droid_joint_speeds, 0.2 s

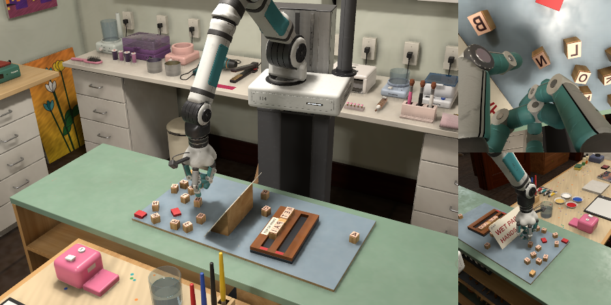R joints 16 36 112 0 32 156, 531 -132 79, 0 0 -100, -99 -16 0, 30, tips 0 -37 146, -14 4 119, 9 13 147, -10 13 147, 20 7 92. Torso joints 723. Base. Camera 1795 496 927, -82 -34 -46, -37 93 -4

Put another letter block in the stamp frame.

[0.13, 0.21, -0.04, 0.06, -0.16, 0.07, 0.81, 0.000, 0.000, 0.000, 0.000, 0.000, 0.000, 0.000, 0.000, 0.000, 0.000, 0.000, 0.000, 0.000, 0.000, 0.000, 0.000, 0.000, 0.000, 0.00]
